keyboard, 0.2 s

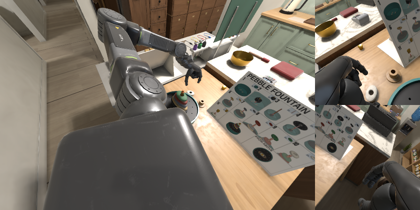R 426 302 -265, -8 99 12, 82 0 57, 30, tips 15 24 124, 24 69 125, 6 70 125, -10 40 66, -22 40 60. L 220 468 480, 8 94 -32, -96 -1 -28, 44, tips 15 -6 124, 15 -87 126, 6 -43 74, -10 -41 66, -21 -39 59. Base. Head 75 56. Camera 605, 0 83 55, 100 0 0

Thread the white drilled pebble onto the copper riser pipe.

L> d14 f42 w13 i2 q1
